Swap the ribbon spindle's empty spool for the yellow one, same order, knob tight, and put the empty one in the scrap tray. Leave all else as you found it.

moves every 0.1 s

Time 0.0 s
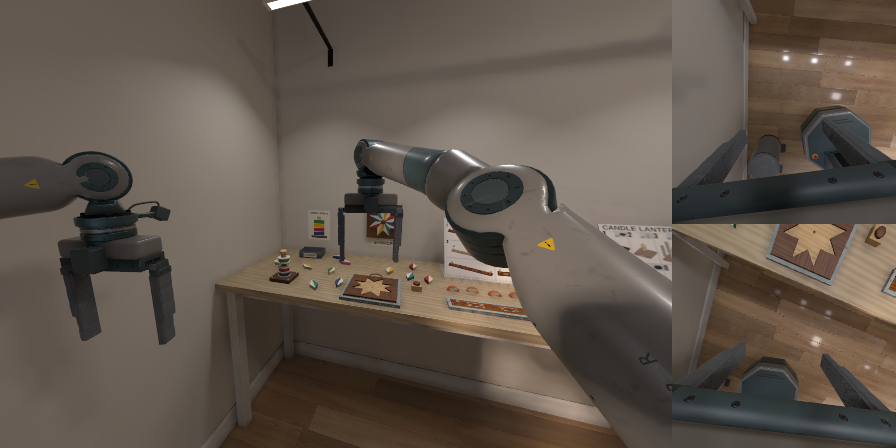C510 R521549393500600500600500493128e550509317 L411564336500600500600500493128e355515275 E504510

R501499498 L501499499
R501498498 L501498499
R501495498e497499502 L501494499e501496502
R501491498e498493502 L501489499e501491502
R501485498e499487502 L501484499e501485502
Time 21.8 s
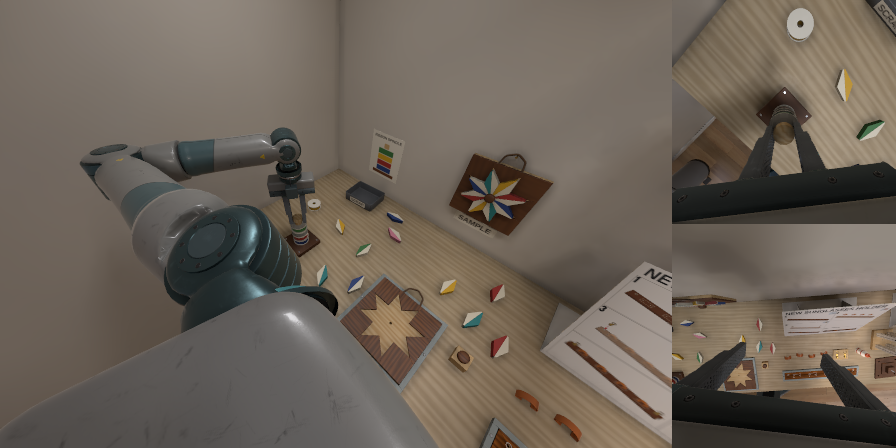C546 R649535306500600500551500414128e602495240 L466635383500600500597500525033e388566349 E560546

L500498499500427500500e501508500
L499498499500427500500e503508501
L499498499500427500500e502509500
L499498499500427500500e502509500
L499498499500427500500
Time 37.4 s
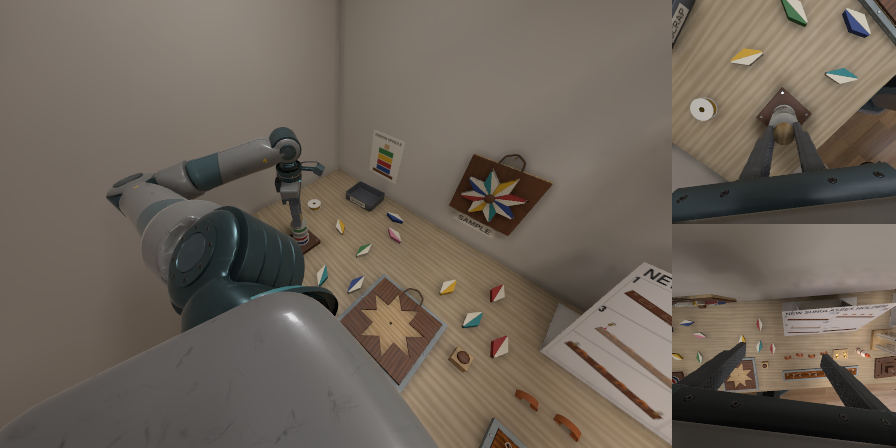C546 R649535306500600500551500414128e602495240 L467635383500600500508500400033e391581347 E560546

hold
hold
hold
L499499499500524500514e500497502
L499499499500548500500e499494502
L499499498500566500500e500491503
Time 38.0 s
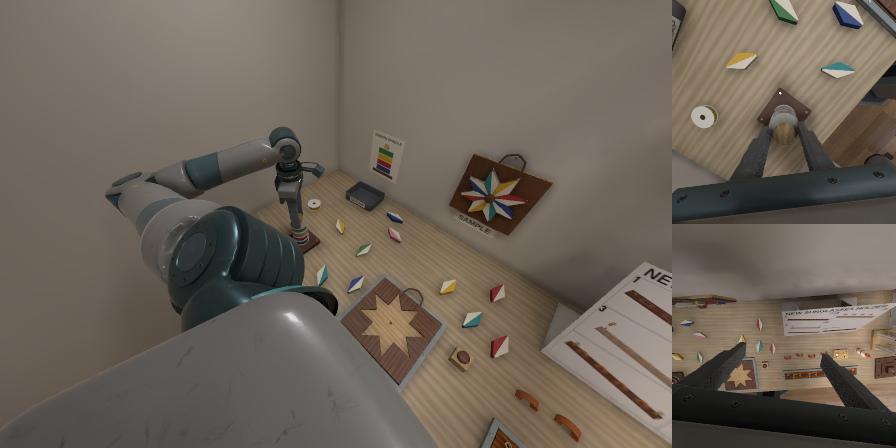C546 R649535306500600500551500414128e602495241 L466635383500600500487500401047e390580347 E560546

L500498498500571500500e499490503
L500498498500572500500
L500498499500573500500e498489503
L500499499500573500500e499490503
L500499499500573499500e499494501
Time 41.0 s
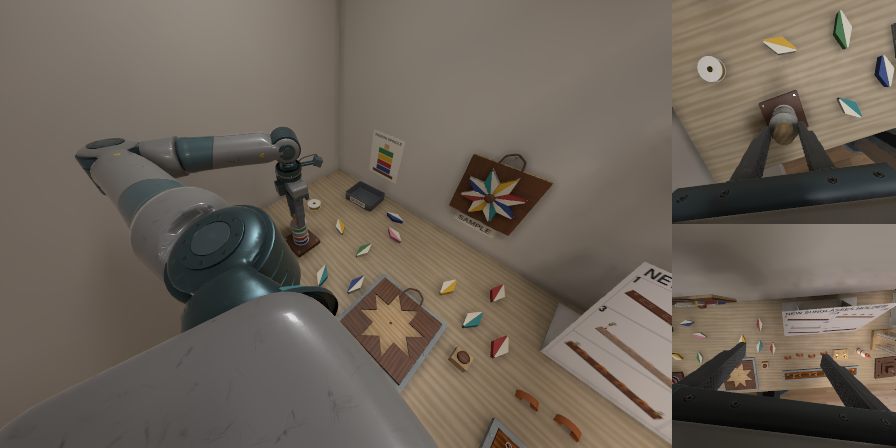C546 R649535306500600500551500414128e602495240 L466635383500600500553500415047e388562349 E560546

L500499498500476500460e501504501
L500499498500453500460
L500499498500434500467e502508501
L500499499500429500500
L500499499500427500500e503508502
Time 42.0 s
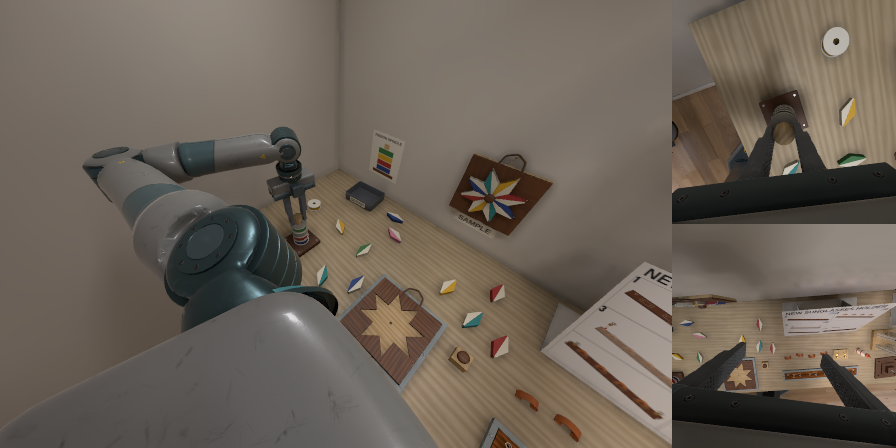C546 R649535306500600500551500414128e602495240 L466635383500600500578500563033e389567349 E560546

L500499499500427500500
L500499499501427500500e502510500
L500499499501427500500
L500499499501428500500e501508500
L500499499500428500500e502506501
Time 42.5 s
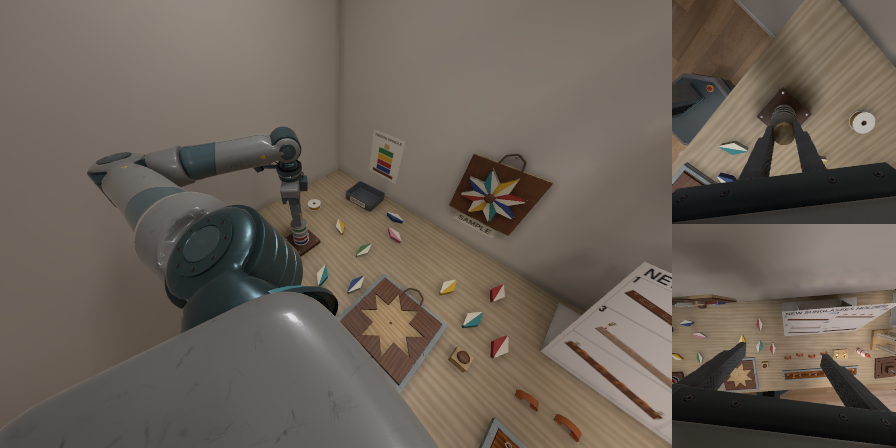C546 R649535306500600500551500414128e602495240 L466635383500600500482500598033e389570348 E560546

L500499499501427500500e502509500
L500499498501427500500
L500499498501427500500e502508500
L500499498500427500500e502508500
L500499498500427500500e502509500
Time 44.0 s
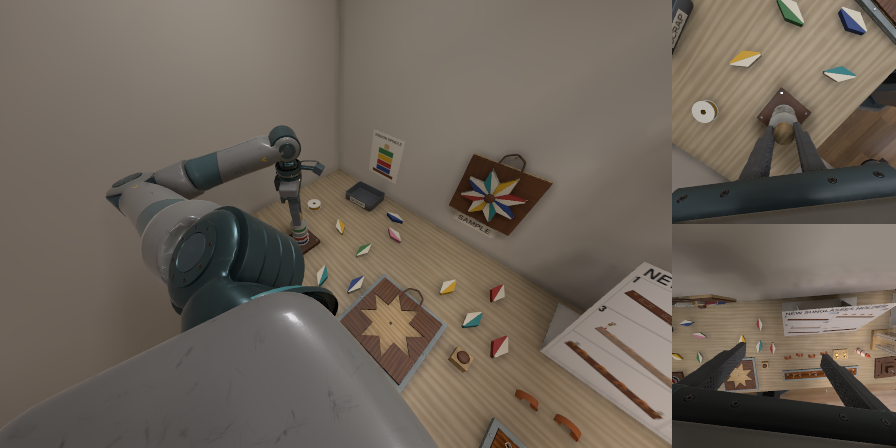C546 R649535306500600500551500414128e602495240 L466634383500600500506500400033e391581346 E560546

hold
hold
L500493499
L499487499500501500500e500488505
L497476499500506500500e496477505
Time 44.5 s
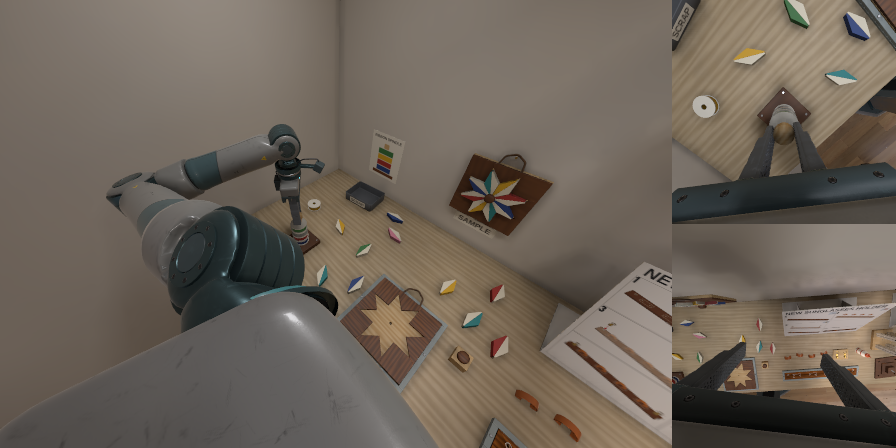C546 R649535306500600500551500414128e602495240 L466632383500600500508500400033e391580347 E560546

L493470499500515500500e493470503
L486476501500531500500e493477498
L480487503500545500500e491489491
L475498504500555501500e487495485
L472502505500560500500e487499482
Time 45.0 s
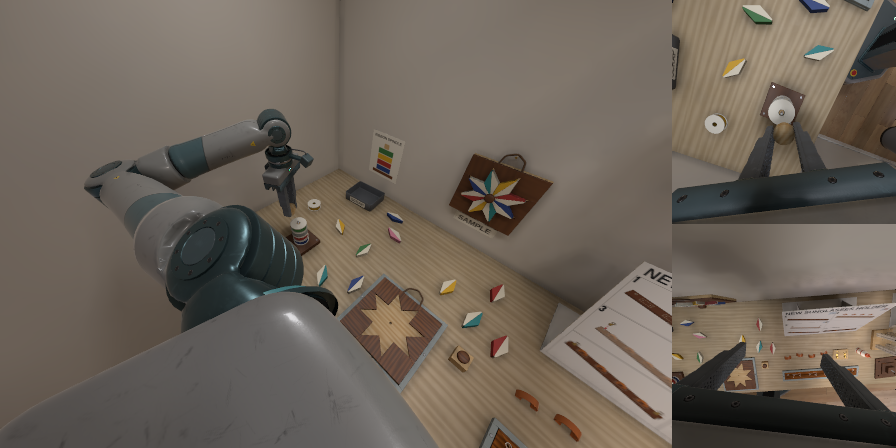C546 R649535306500600500551500414128e602495240 L460625384500600500463500407033e387573344 E560546

L471504504500562500500e488499482
L471503505500562500500e487499481
L472503504501563500500e489499482
L472503504501563500500e490498483
L472504504501563500500e490497483
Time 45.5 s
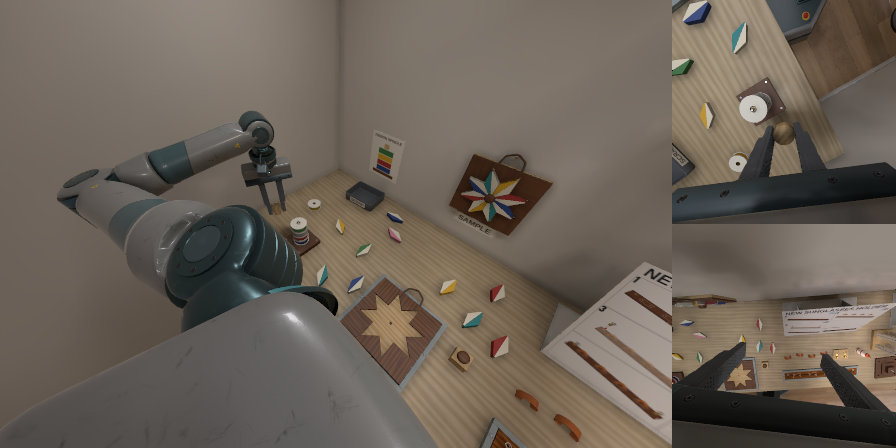C546 R649535306500600500551500414128e602495240 L449627386500600500404500472033e381572336 E560546

L473507504501562500500e490496483
L475510504500562500500e491494486
L479518503500563501500e493495489
L485529502500566500500e495497492
L490541501501568500500e497499494
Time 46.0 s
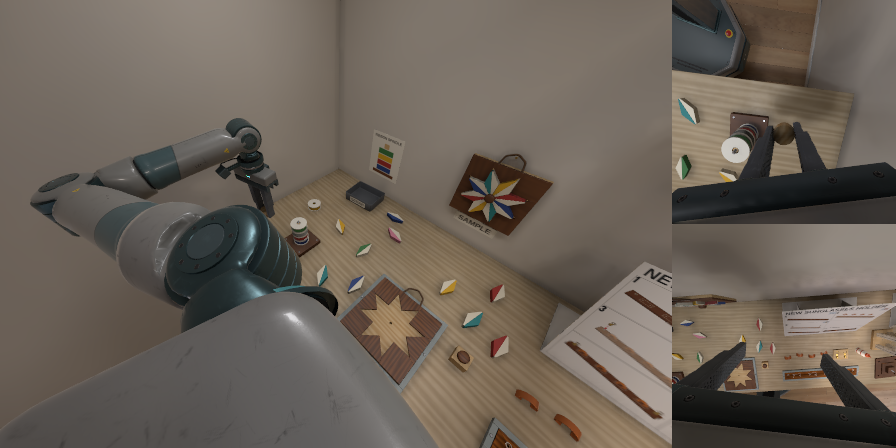C546 R649535306500600500551500414128e602495241 L439633388500600500420500560033e378570330 E560546

L495550500500569500500e499502498
L497552499501565500500e501502501
L499549499500559500500e503500506
L499541498500548500500e503498507
L500532499500536500500e503499507
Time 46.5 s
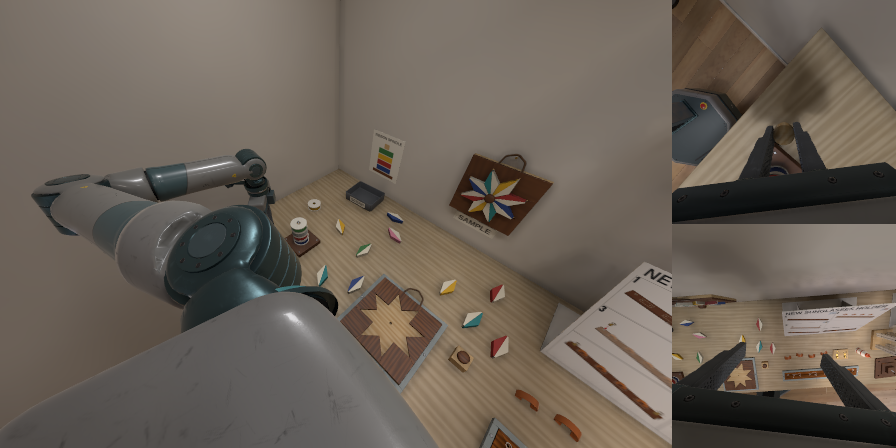C546 R649535306500600500551500414128e602495240 L438654389499600500498500600033e378571330 E560546

L500524499501523499500
L500517499501513499500
L500511499
L500506499500502500500
hold
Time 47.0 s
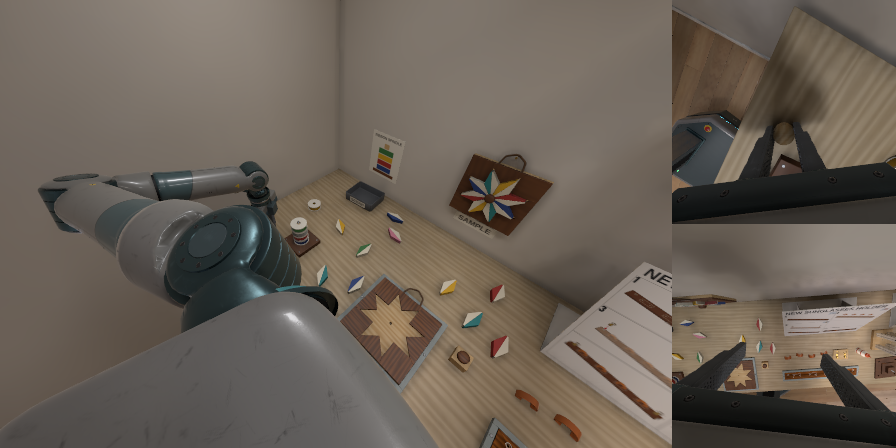C546 R649535306500600500551500414128e602495240 L438662389500600500519500598033e379571332 E560546

hold
hold
L499499498500500500515
hold
hold
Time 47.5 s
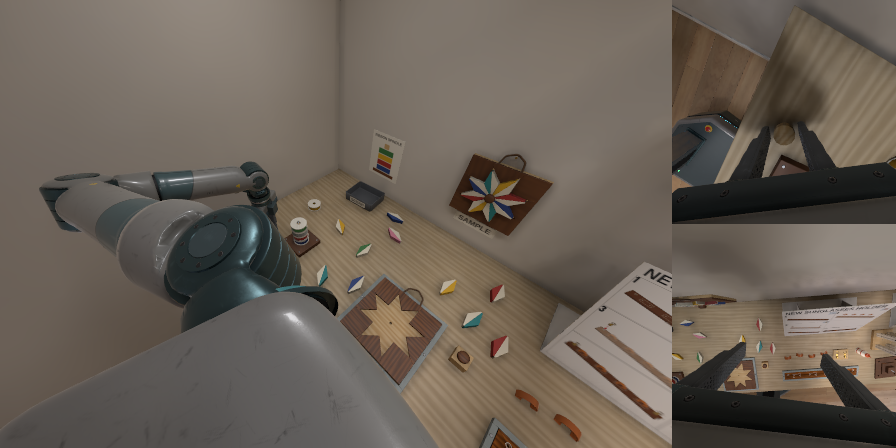C546 R649535306500600500551500414128e602495240 L438662389500600500519500598048e379571332 E560546

hold
L500496499
L500491499
L500480499e499497499
L500467499e497493497
L500452499e496490496
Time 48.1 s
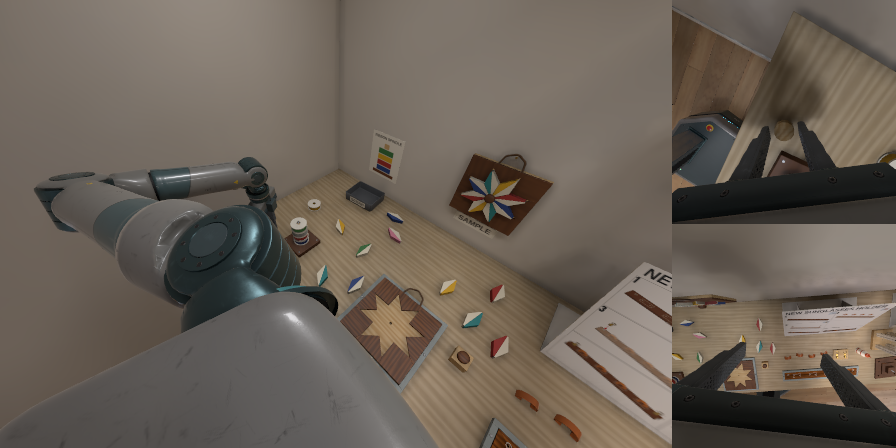C546 R649535306500600500551500414128e602495240 L438657389500600500519500598048e378570331 E560546

L501440498e496486497
L508435497500497500500e499485503
L522437494500491500500e505488513
L538450491500483500540e512492525
L555468488500477500540e521495538
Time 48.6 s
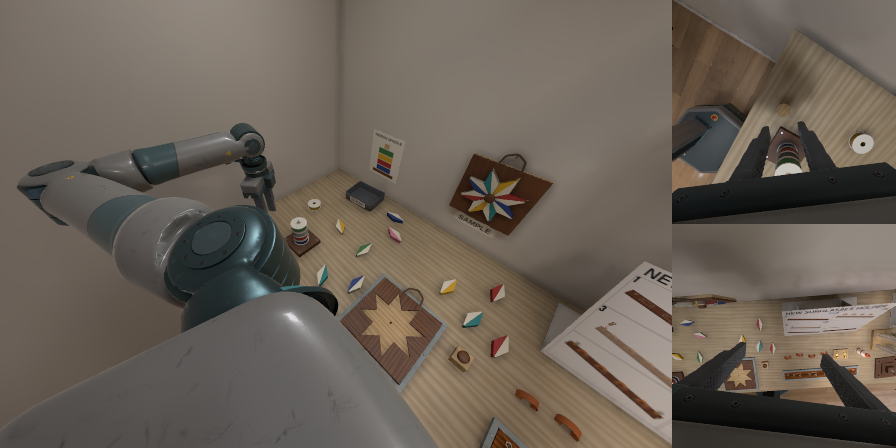C546 R649535307500600500551500414128e602495241 L444632388500600501511499599049e378564333 E560546

L562487486499473500540e528496546
L560503486499474500510e530496546
L547516488500479500500e526497537
L529527492e518499524
L513531495500494499478e508501511
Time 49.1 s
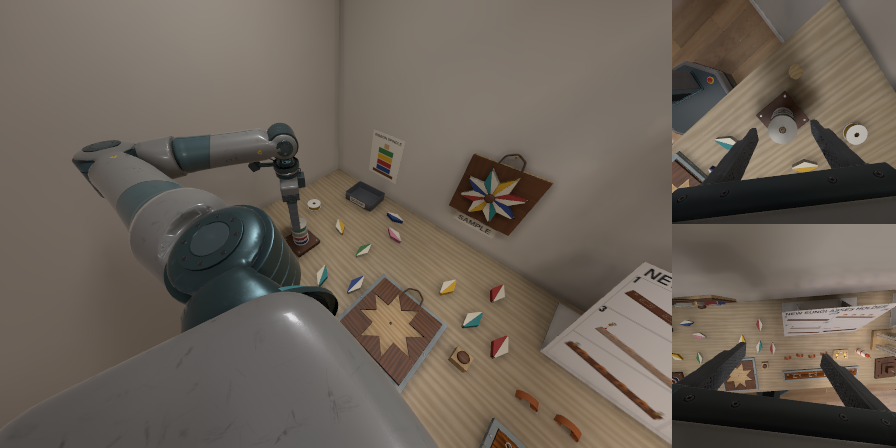C546 R649535306500600500551500414128e602495240 L465634383499600500478499598090e388563348 E560546

L503527497
L499518498
hold
L500502499
hold
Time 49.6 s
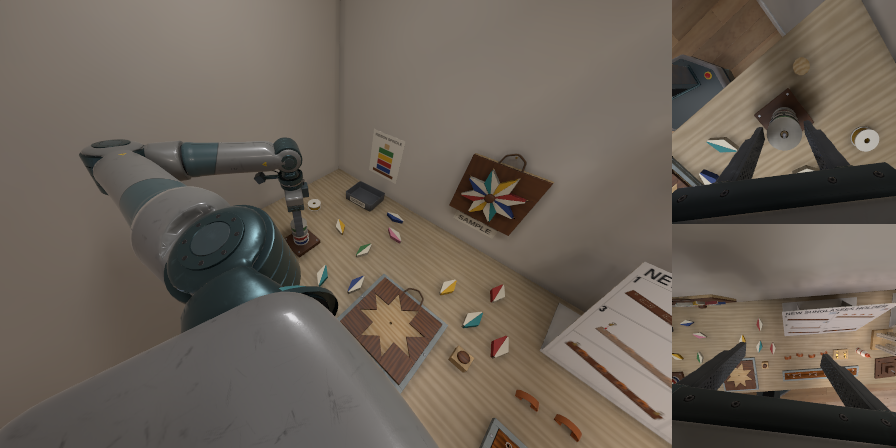C546 R649535306500600500551500414128e602495240 L466642383500600500476500597068e389563349 E560546

hold
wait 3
L500499499500500500497
hold
L500499499500500500497
hold
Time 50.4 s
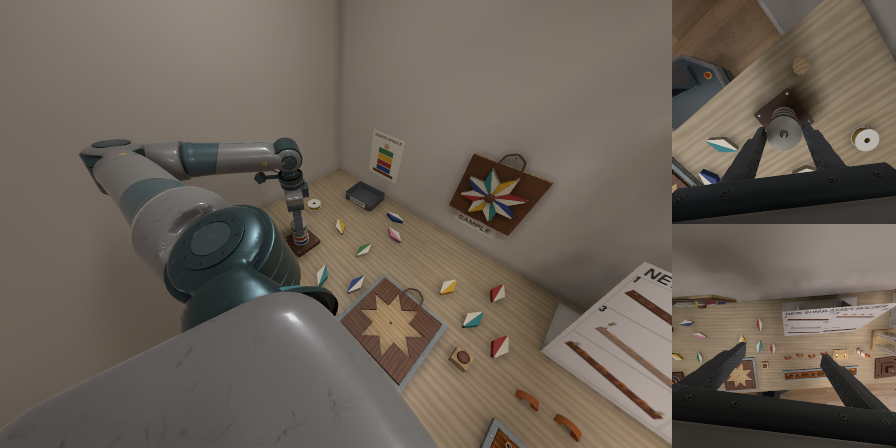C546 R649535306500600500551500414128e602495240 L466642383500600500476500597062e389563350 E560546

L499499498500500500497
hold
L499499498500500500497
L500498499
L500498499501500500497
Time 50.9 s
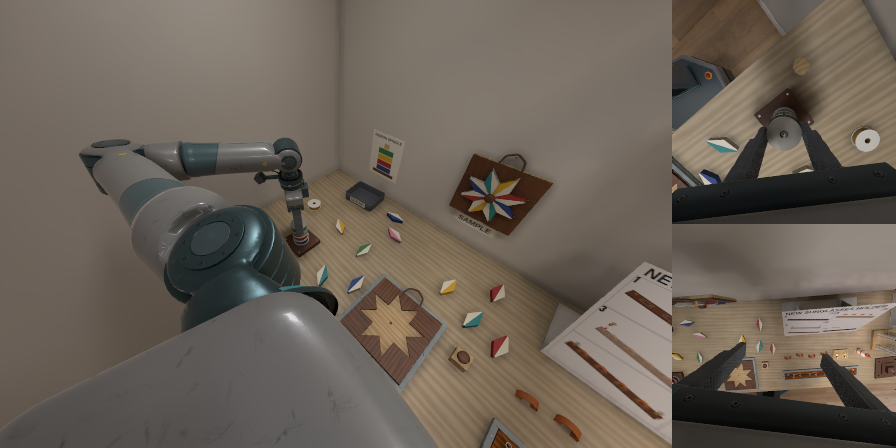C546 R649535306500600500551500414128e602495240 L466642383500600500476500597056e389563349 E560546

hold
L500497499500500500497
L500492499500500500497
L500483499500500500497
L500472498500500500497e499502499
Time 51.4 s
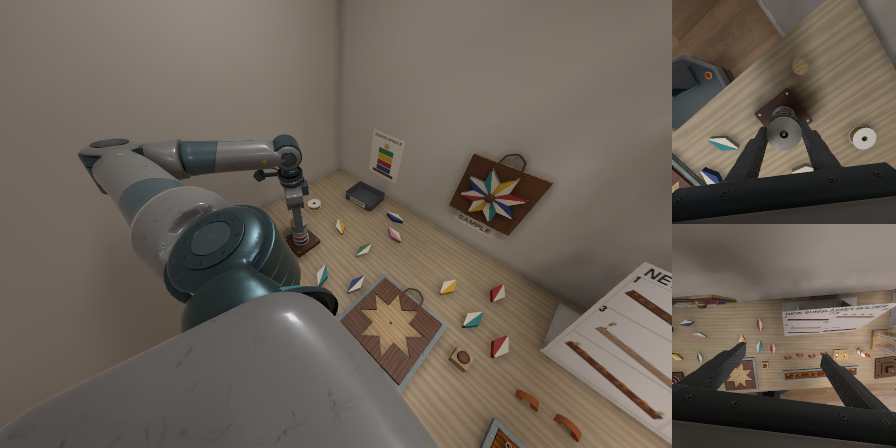C546 R649535306500600500551500414128e602495240 L466639383500600500476500597056e389563349 E560546

L499462499500502500500
L498456502500506500500
L494460510500516500497
L490473521500532500500e502497503
L486487530500546500500e503497504
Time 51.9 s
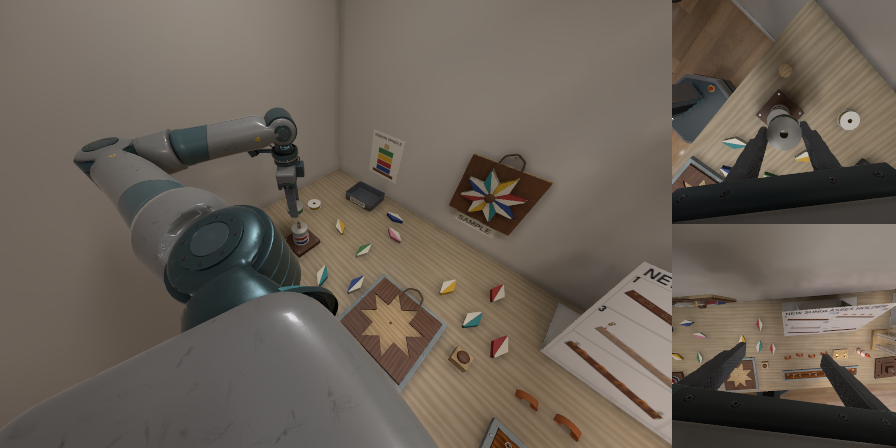C546 R649535306500600500551500414128e602495240 L464624387500600500499500600056e388562349 E560546

L484496536500554500500e504499505
L482501537500556501500e504497506
L482504538500557500500e505496507
L482506538501558500500e506496508
L484518534501552500500e507499508
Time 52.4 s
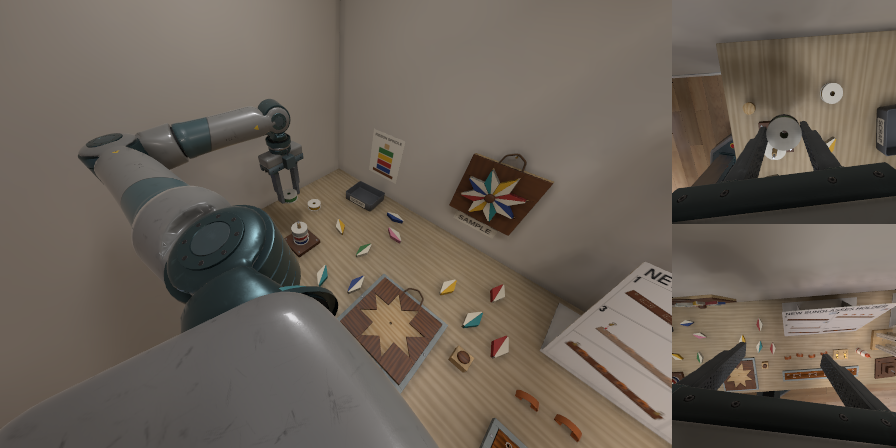C546 R649535306500600500551500414128e602495240 L457625403501600499573500569056e390561351 E560546

Re499503504 L487535527501542501500e507500508
L491552517501528501500e507501508
L494562509501515500500e507502508
L497562502501506500500e507501508
L499558499e508501509
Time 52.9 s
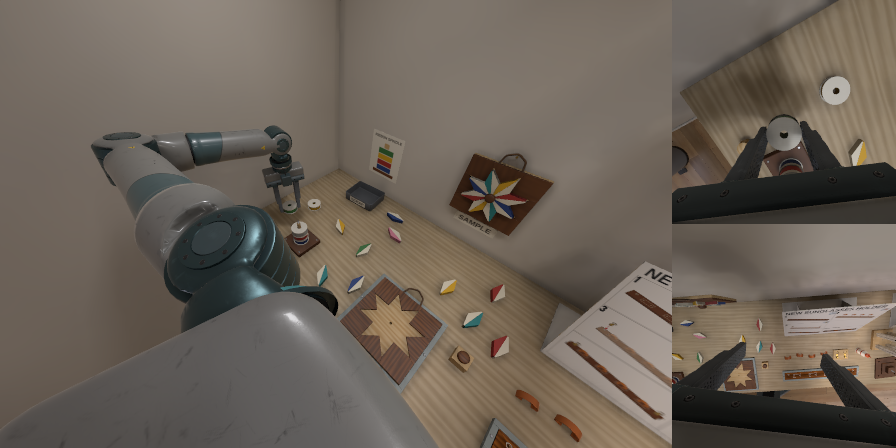C546 R649535306500600500551500414128e602495240 L454648410500600499591501542056e392561354 E560546

L499547498e509503509
L500536498
L500524499
L500517498
L499510499
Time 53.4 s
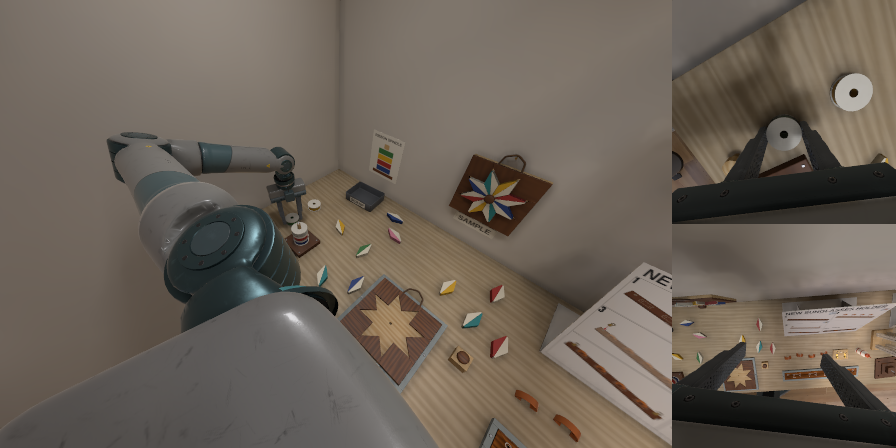C546 R649536306500600500551500414128e602495240 L454662410500600500591500542056e395563357 E560546

hold
hold
hold
L500499498500500500515
hold
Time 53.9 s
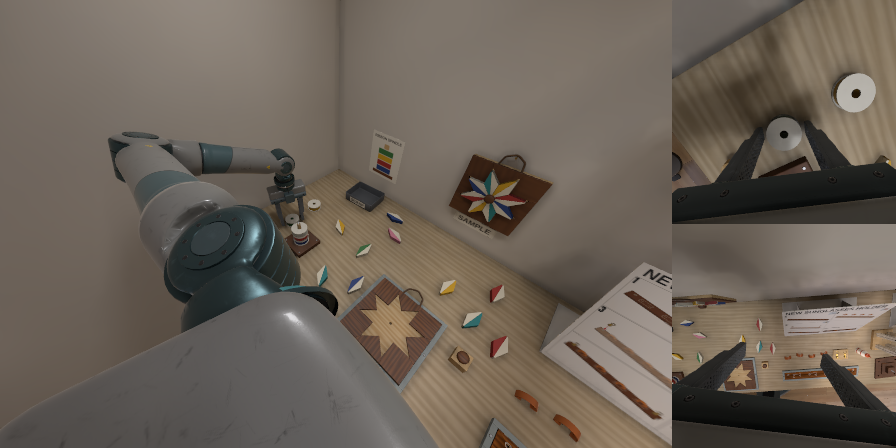C546 R649536306500600500551500414128e602495240 L454663410500600500591500542071e395562357 E560546

hold
hold
L500497499
L500493499
L499486499
L499474499
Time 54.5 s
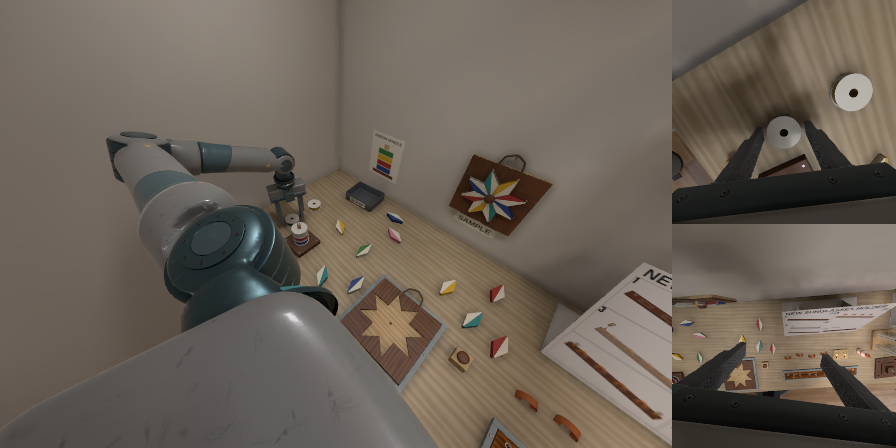C546 R649536306500600500551500414128e602495240 L454661410500600500591500542071e395562357 E560546

L500461499e493499493
L500447498e492500491
Re498506507 L501439497500498500500e492500491
L503435492500490500500e494500493
L506439484500479500520
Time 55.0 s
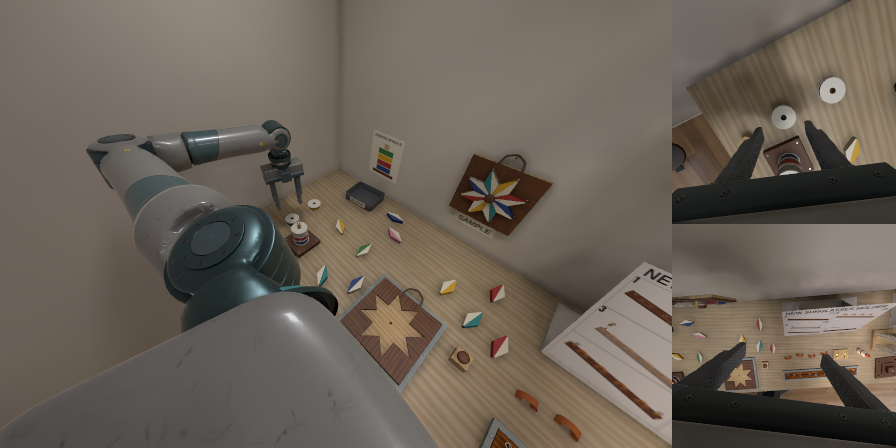C546 R649535306500600500551500414128e602495240 L455638409500600500588500547071e391562352 E560546

L511455474500464500500
L514473466500453500500e497500496
L516488461499446500500e497503496
L517495459499443500500e498505497
L517499459499442500500e499504498
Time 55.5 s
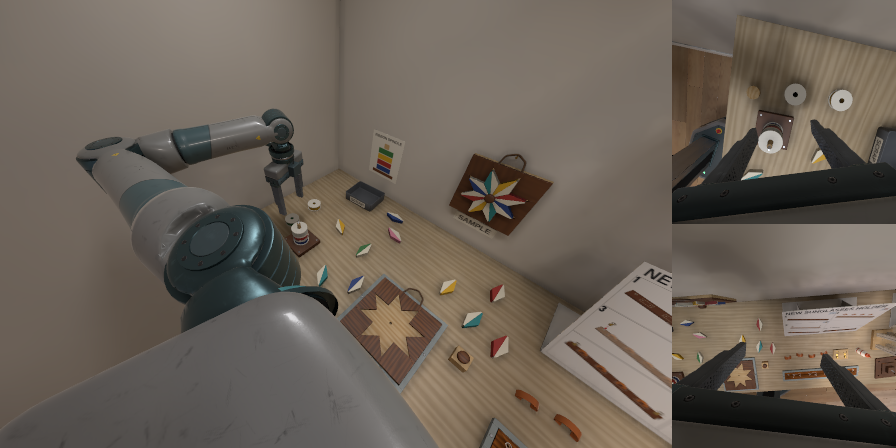C546 R649535306500600500551500414128e602495240 L461629395500600501537499593091e389562349 E560546

L517503459500442500500e500504499
L515511463500448500500e499504499
L511524473500462499500e502503501
L506535483499478499500e502502502
L503539492499490499500e504502504
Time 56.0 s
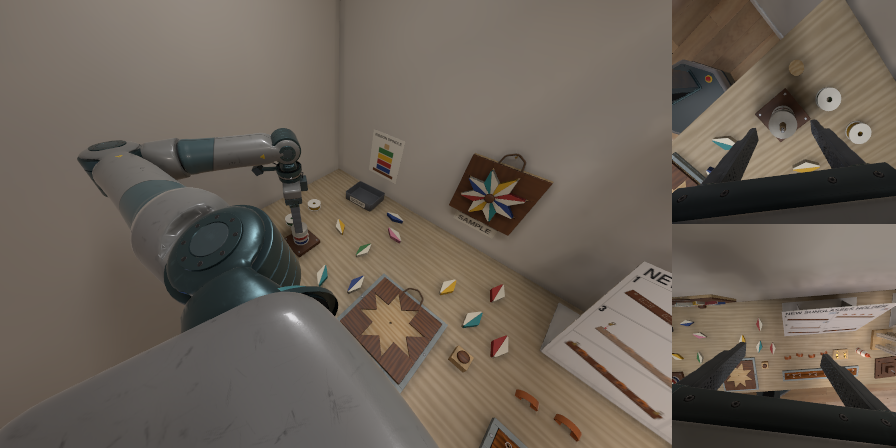C546 R649535306500600500551500414128e602495241 L466637383499600500478500598091e388563349 E560546

L501536496500497500497e504501505
L500527498500499500500e503502504
L499517499
L500508499500500499497
L500502499
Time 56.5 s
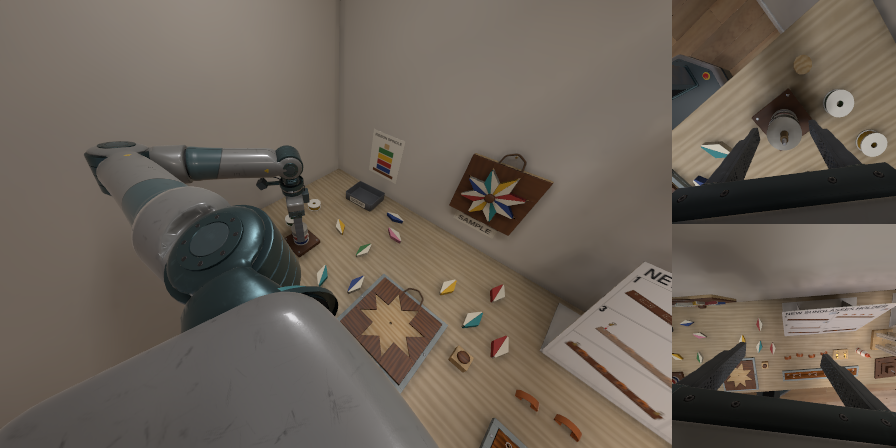C546 R649535306500600500551500414128e602495240 L466647383500600500477500597085e389564350 E560546

L500499499501500499497
hold
L499499499500500500497
hold
L500499499500500500497
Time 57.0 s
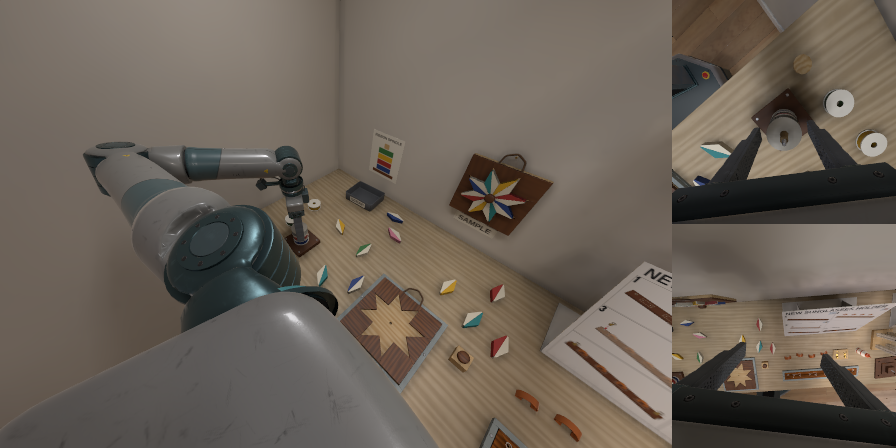C546 R649535306500600500551500414128e602495240 L466647383500600500477500597076e389564350 E560546

hold
L500498499500500500497
hold
L499499499500500500497
hold
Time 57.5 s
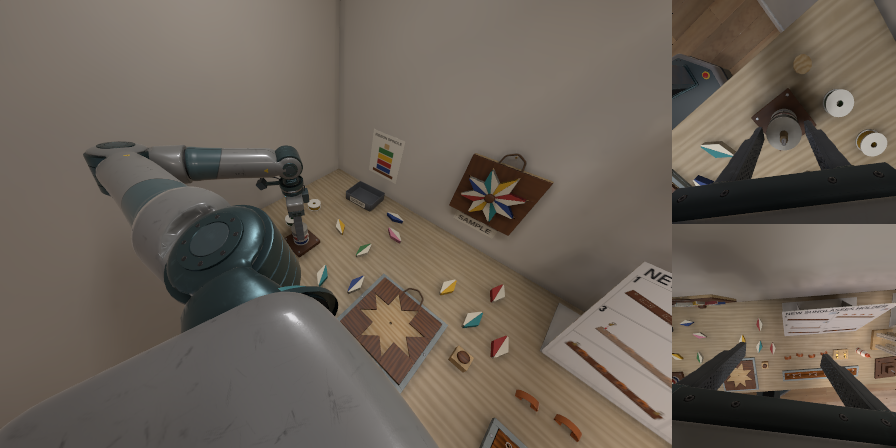C546 R649535306500600500551500414128e602495240 L466647383500600500477500597070e389564350 E560546

L500499498500500500497
hold
L500498498500500500497
hold
L499499499501500500497
